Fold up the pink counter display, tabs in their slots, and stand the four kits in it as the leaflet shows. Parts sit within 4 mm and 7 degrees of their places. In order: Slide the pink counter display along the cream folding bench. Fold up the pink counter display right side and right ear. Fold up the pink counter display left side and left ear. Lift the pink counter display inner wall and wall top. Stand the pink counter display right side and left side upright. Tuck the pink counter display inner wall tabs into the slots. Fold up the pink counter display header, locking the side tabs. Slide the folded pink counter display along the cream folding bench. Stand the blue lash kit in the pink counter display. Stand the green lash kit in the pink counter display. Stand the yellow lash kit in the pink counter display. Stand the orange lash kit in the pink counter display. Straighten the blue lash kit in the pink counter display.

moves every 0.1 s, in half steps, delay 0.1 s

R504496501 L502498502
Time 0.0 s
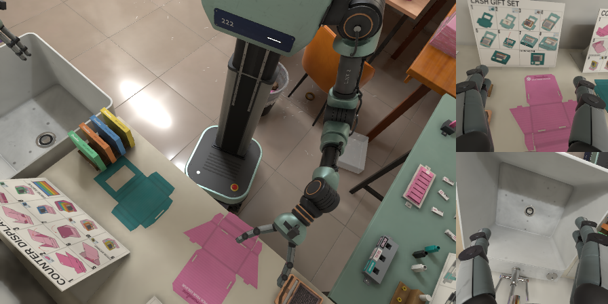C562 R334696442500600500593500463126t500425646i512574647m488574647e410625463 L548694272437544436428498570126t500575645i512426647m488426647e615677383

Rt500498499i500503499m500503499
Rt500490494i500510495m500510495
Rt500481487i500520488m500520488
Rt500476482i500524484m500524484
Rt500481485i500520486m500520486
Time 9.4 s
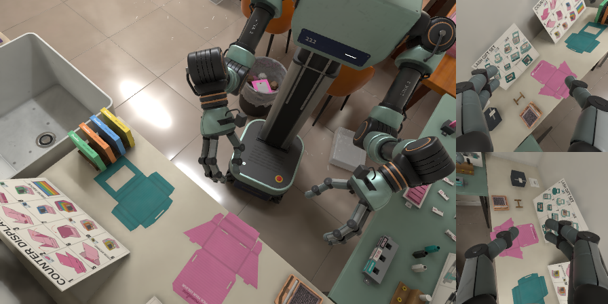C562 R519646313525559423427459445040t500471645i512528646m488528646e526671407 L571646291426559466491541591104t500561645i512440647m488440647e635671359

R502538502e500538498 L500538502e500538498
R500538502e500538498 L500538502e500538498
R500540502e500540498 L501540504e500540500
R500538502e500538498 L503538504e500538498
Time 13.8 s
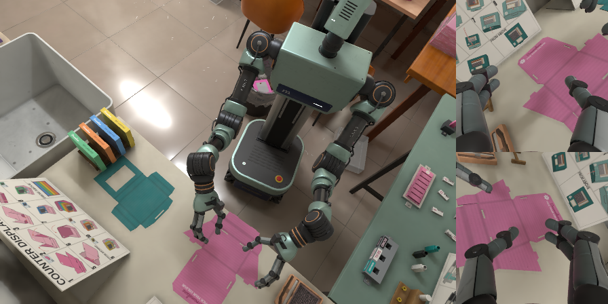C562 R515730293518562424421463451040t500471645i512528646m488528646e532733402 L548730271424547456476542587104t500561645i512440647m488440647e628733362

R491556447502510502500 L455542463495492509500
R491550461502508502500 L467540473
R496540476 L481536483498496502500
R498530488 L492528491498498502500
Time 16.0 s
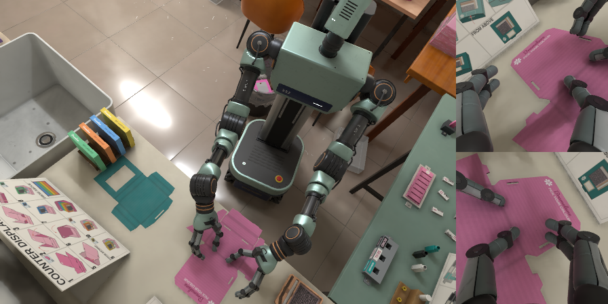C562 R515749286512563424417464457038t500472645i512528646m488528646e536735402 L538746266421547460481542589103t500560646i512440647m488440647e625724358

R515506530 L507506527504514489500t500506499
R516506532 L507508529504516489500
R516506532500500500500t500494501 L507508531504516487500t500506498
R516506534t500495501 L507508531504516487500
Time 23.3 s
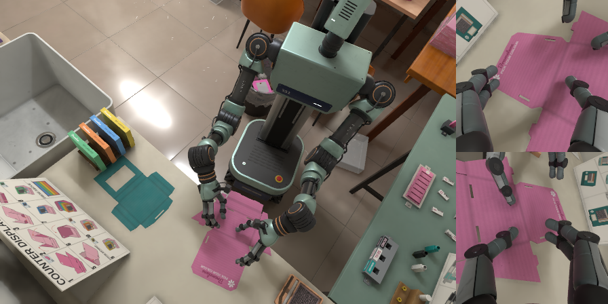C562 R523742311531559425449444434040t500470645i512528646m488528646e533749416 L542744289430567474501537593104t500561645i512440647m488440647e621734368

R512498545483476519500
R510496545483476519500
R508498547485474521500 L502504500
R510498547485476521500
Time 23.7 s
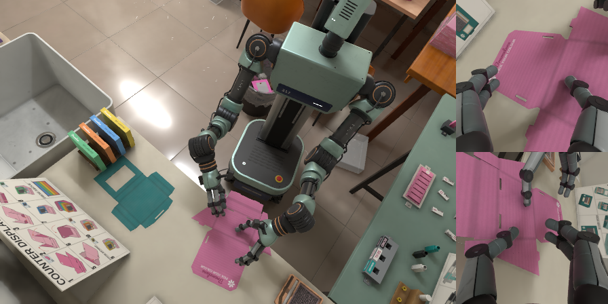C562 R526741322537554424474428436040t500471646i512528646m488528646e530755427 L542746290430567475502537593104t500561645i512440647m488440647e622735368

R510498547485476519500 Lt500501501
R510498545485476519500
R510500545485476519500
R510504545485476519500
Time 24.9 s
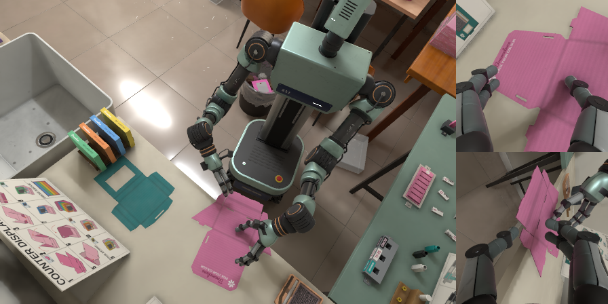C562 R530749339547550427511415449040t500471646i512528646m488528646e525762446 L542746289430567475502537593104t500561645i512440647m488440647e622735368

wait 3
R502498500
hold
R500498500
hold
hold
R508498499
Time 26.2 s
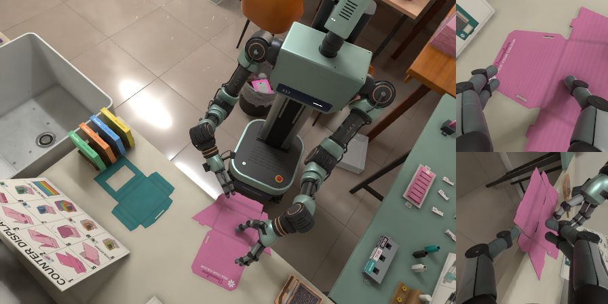C562 R533749338546550427512415449040t500471646i512528646m488528646e528762443 L542746289430567475502537593104t500561646i512440647m488440647e622735368

R517496503496504503500
R519498505497504505500 Lt500503499
R519498505497502505500
R519498503496502503500
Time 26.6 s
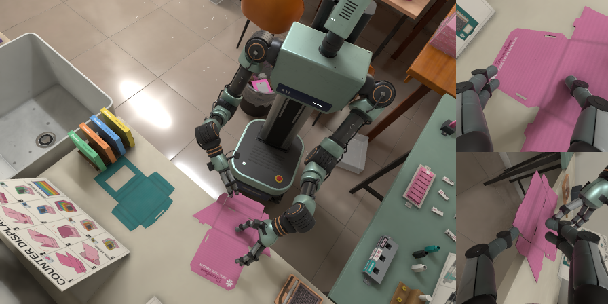C562 R536748338543550425513414451040t500471646i512528646m488528646e532764444 L542746289430567475502537593105t500562645i512440647m488440647e622735368

R519500503496502503500 Lt500502500
R517498503496502503500
R514498502498502502500 Lt500501500
R510500500498502502500 Lt500501500
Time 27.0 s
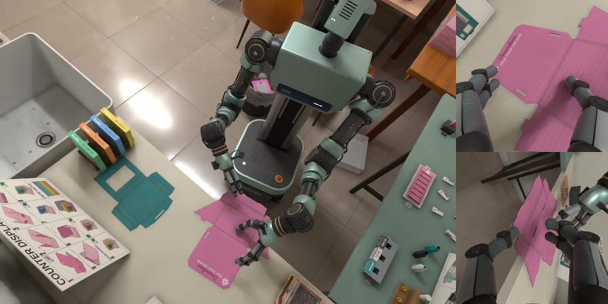C562 R539748339541549423514413452040t500471646i512528646m488528646e538766444 L542746289430567475502536593105t500563645i512440647m488440647e622735368

R508498501
hold
Lt500501500
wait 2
R493504509495500507500 L500506500t500500501
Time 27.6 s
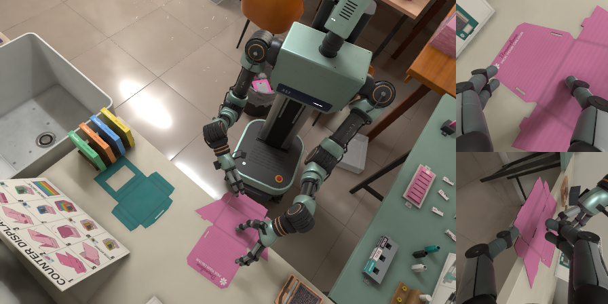C562 R540748339540549422514413453040t500471646i512528646m488528646e540766444 L542746289430567475502536593105t500562645i512440647m488440647e622735368

R482510515490500512500 L500508500
R469518507492500510500
R458520493
R463516476
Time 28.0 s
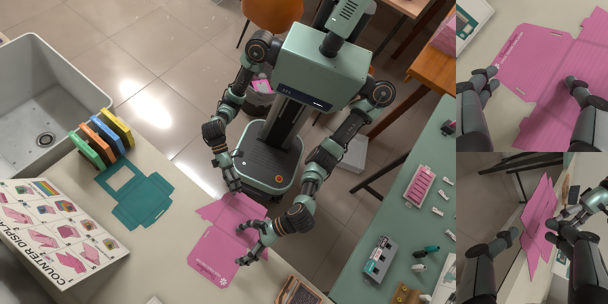C562 R536750341537547420520412457040t500471646i512528646m488528646e537767450 L542746290430567475502536593104t500562646i512440647m488440647e622735368

R474506466 L500508500
R481500461
R485496462 Lt500500499
R489486469502500502500
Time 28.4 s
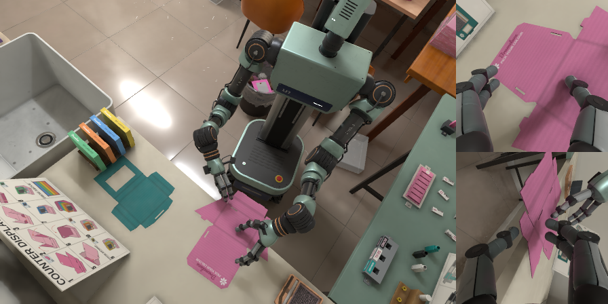C562 R530753334537547420520412457040t500471646i512528646m488528646e532764445 L542746290430567476502536593104t500562646i512440647m488440647e622735368

R492476479505500503500
R496472487507496505500
R498468488511492506500
R502466486511492506500
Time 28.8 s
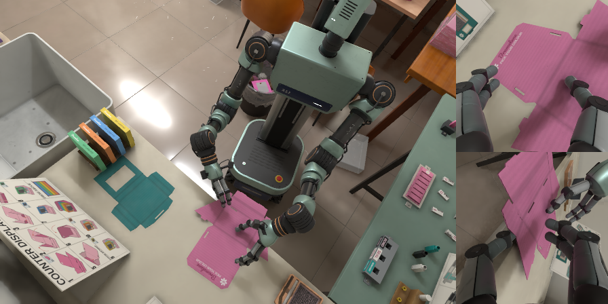C562 R528749329538550422522414455041t500469646i512528646m488528646e531761437 L542746290430567475502536593104t500561645i512440647m488440647e622735368

R505466481511490504500t500503499 Lt500502500
R512472476509490505500t500505499
R520476474509488507500t500506499 Lt500504500
R526484475509488507500t500507499 Lt500505500
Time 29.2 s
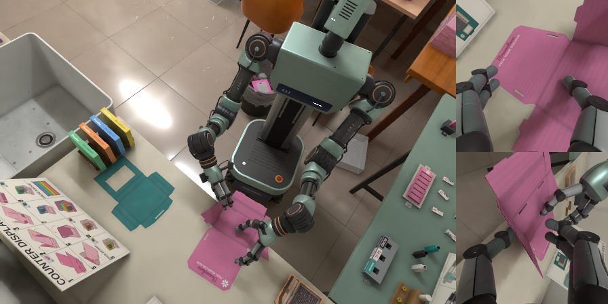C562 R528743325541558430529419450044t500467646i512528646m488528646e530755425 L542746290430567475501536593101t500558645i512440647m488440647e622735368

R530492474509490507500 Lt500506500
R530502476509490507500t500506499
R529510479509490507500
R518508489505494503500 Lt500506499
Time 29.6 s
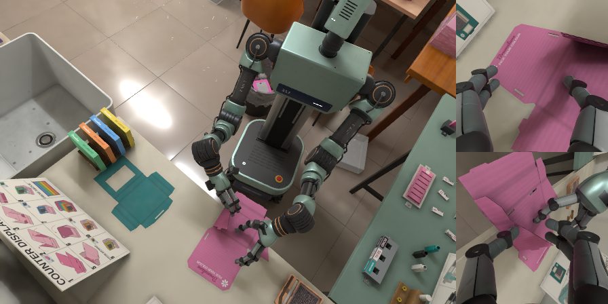C562 R534741319544565438538424447038t500472645i512528646m488528646e535749415 L542746289430567475501537593102t500560646i512440647m488440647e622735368

Rt500501500
Rt500499500 Lt500507499
hold
Rt500498500 Lt500507498
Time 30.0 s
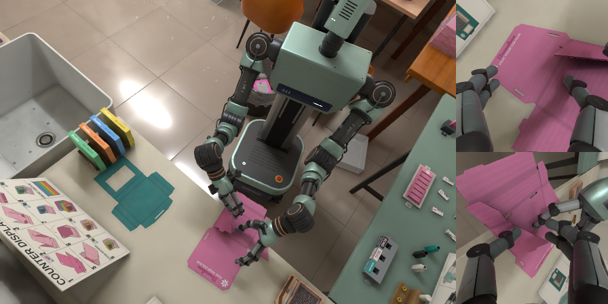C562 R536742318544567440540426446036t500474644i512528646m488528646e536748413 L542746289430567475501537593103t500560646i512440647m488440647e622735368

R500502502t500497501 Lt500507498
R486498515499506494500t500497501 Lt500508498
R471498529498512490500t500496501
R473504543498518488500
R484512549498520486500t500497501
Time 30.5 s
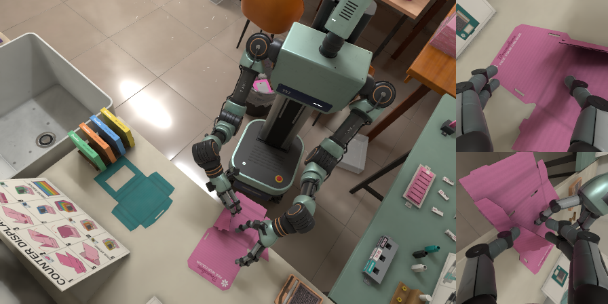C562 R532742322543565437534424445039t500472645i512528646m488528646e532752420 L542746289430566475501537593103t500561646i512440647m488440647e622735368

R500512549499518484500 Lt500508498
R514506544501518482500t500500501
R524500522507514483500t500501500
R528498499513510483500
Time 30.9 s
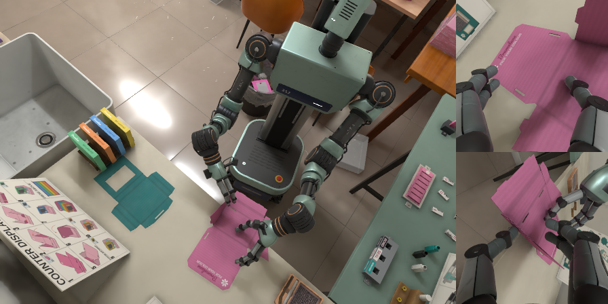C562 R532744331541560431518421441041t500469646i512528646m488528646e532758429 L542746289430566475501537593104t500561645i512440647m488440647e622735368

R525496481517508483500 Lt500506499
R519496470519506482500
R512496463520508484500t500501499
R501498461520512484500 Lt500504500
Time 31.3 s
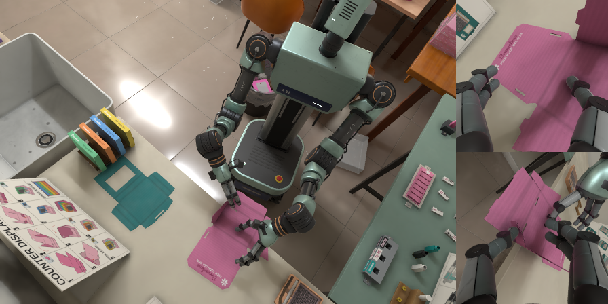C562 R537744328545562436503427431040t500470646i512528646m488528646e536755423 L542746289430566475501537593106t500563645i512440647m488440647e622735368

R492498465520518486500
R487500470522524488500
R482500477520528488500 Lt500504499
R481500483518530489500 Lt500503499
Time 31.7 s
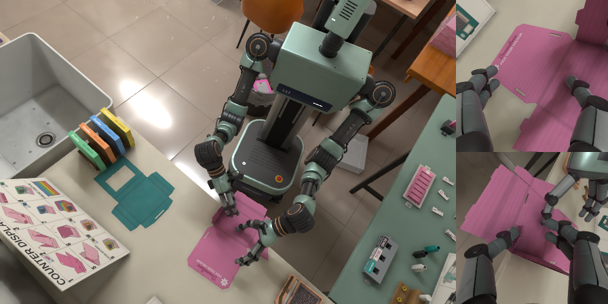C562 R536744320544567441486440421040t500471645i512528646m488528646e536749415 L542746289430567475501536593106t500563646i512440647m488440647e622735368

R482502489515524491500
R486502492511518496500
hold
R500498500 Lt500502500
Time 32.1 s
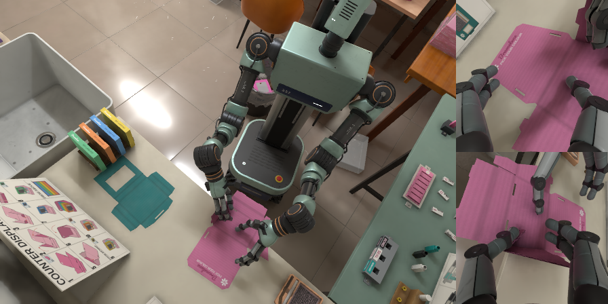C562 R532745317537572442467452419040t500471645i512528646m488528646e536746412 L542746289430567475501536593106t500563645i512440647m488440647e622735368

R500498500500500500500
hold
Lt500502500
R500498502
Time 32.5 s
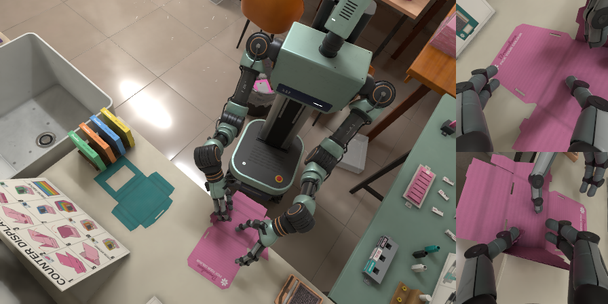C562 R532745317537572442467452419040t500471645i512528646m488528646e536746412 L542746290430567475501536593105t500563645i512440647m488440647e622735368

R507500507496494501500
R514502512490488504500 Lt500501500
R519502515487482504500
R522504519485478505500
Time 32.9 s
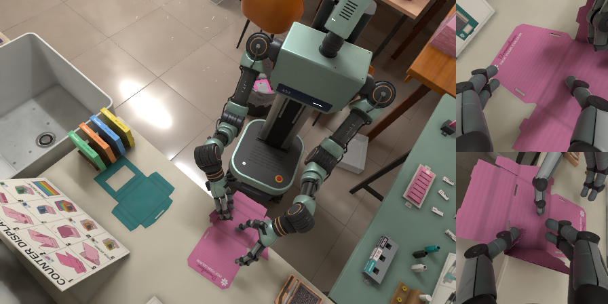C562 R534745318540570441473448419040t500471645i512528646m488528646e537749414 L542746290430567475502536593105t500562645i512440647m488440647e622735368

R519504527485480507500
R514502534485482509500
R512492534485486507500
R512482532487490506500 Lt500501500
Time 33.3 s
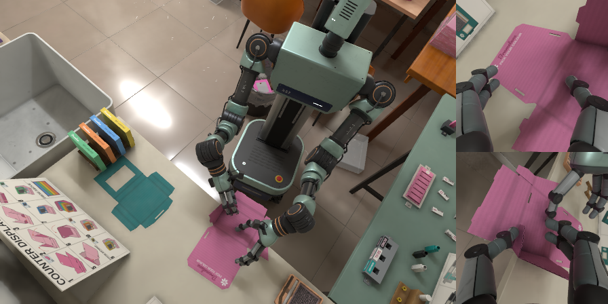C562 R537745324544566439486438423040t500471645i512528646m488528646e537753419 L542746290430567475502536593105t500562646i512440647m488440647e622735368

R515472526489494506500
R515468518490498504500
R510478508
hold
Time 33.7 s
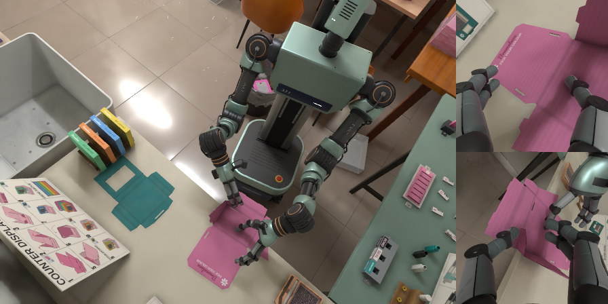C562 R540739329544562435492431429040t500471645i512528646m488528646e538755422 L542746290430567475502536593105t500562646i512440647m488440647e622735368

hold
Lt500501500
R500496500t500495500i500505500m500505500 Lt500496500i500504500m500504500
R500484490504504499500t500486500i500513500m500513500 Lt500488500i500512500m500512500
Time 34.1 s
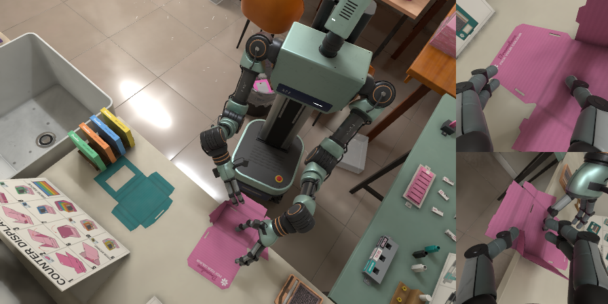C562 R540739329545562435492431428040t500471645i512528646m488528646e538755422 L542746290430567475502536593105t500562646i512440647m488440647e622735368

R499472480508506499500t500479500i500521500m500521500 L502504500t500488500i500512500m500512500
R497470472510508498500t500475500i500526500m500526500 L508486501t500490500i500512500m500512500
R496472468510510498500t500478500i500522500m500522500 L513464506494502499500t500494500i500512500m500512500
R496478464510508500500t500486500 L518460511488512500500t500496500i500512500m500512500
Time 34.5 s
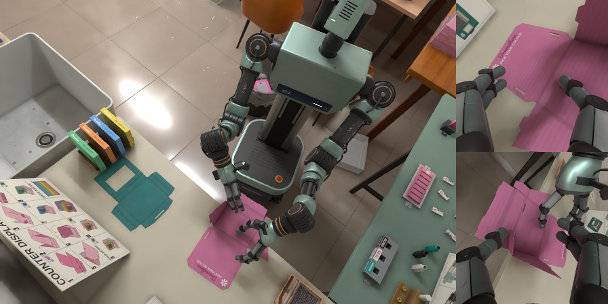C562 R539734324542565437488435425085t500448645i512551647m488551647e538751416 L543744289430567475502537593080t500550645i512453647m488453647e622735368

R492484457510508500500 L519466513482522501500t500495500i500512500m500512500
R492492453508510499500 L520478511480526501500t500493500i500512500m500512500
R492498453506510499500 L519486513480528501500t500491500i500510500m500510500
R490502453506508501500 L519490513478530502500t500491500i500505500m500505500
